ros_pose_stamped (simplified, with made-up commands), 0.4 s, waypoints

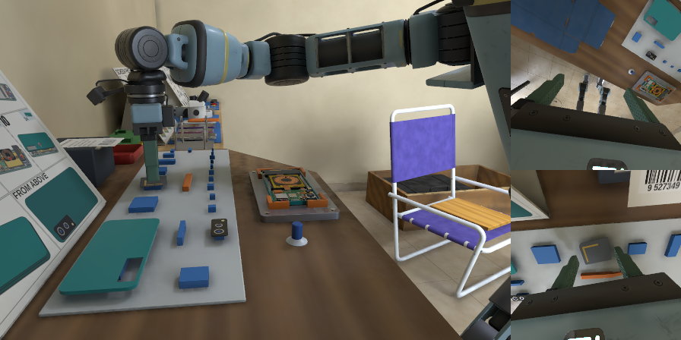R 626 -399 35, 0 0 -100, -10 -99 0, 66. L 500 73 284, 0 0 -100, 0 -100 0, 110. Base. Camera 669 261 226, -33 -90 -30, -94 35 -1
right_pose: {position: {x: 0.6256, y: -0.3989, z: 0.0351}, orientation: {x: 0.999, y: -0.052, z: 0.001, w: 0.001}}
right_gripper: {position: 0.0658}
left_pose: {position: {x: 0.5000, y: 0.0725, z: 0.2841}, orientation: {x: -1.000, y: 0.000, z: 0.000, w: 0.000}}
left_gripper: {position: 0.1100}
base: {forward: 0.0000, left: 0.0000, turn_left: 0.000}

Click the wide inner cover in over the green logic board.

right_pose: {position: {x: 0.6270, y: -0.3988, z: 0.0194}, orientation: {x: 0.999, y: -0.048, z: 0.001, w: 0.001}}
left_pose: {position: {x: 0.4999, y: 0.0726, z: 0.2841}, orientation: {x: -1.000, y: 0.000, z: 0.000, w: 0.000}}
base: {forward: -0.0001, left: -0.0001, turn_left: 0.000}
